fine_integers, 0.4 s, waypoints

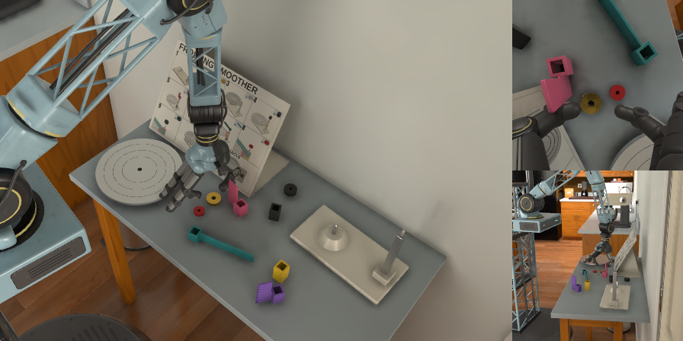R 565 20 847, -9 -19 -98, -96 26 4, 51, tips 0 -38 161, 30 124 158, 0 36 162, -30 124 158. Base. Camera 16 -740 2026, 45 48 -76, 77 -64 6
56461,1973,84657,17947,-23427,1381,5119,0,-3825,16057,3034,12416,15753,0,3623,16233,-3034,12416,15754,0,0,0

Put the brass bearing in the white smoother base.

56692,1950,84282,17933,-23460,1396,5130,0,-3826,15957,3034,12550,15696,0,3635,16260,-3034,12550,15697,-19,0,-1
